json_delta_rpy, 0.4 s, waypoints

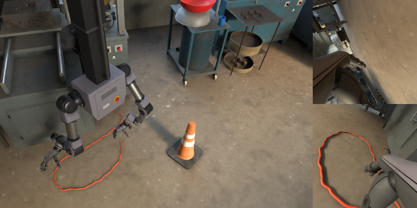R 54 -165 190, -20 13 -97, 66 75 -3, 96, tips 15 -12 123, 26 105 124, 5 106 125, -16 106 122, -40 102 103. L 145 448 310, -79 51 -33, -58 -81 14, 96, tips 15 12 123, 26 -105 124, 5 -106 125, -16 -106 122, -40 -102 103. Base. Camera -993 642 2003, 44 -53 -72, -75 -66 4

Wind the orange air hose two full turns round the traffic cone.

{"right": {"position": {"x": -14.9, "y": 4.3, "z": -2.4}, "rotation": {"roll": 1.0, "pitch": 2.8, "yaw": 1.6}, "thumb": {"thumb_x": -0.1, "thumb_y": 0.1, "thumb_z": 0.0}, "index": {"index_x": 0.0, "index_y": -0.1, "index_z": 0.0}, "middle": {"middle_x": 0.0, "middle_y": -0.1, "middle_z": 0.0}, "ring": {"ring_x": 0.0, "ring_y": -0.1, "ring_z": 0.0}}, "left": {"position": {"x": 0.3, "y": 0.3, "z": 0.1}}}
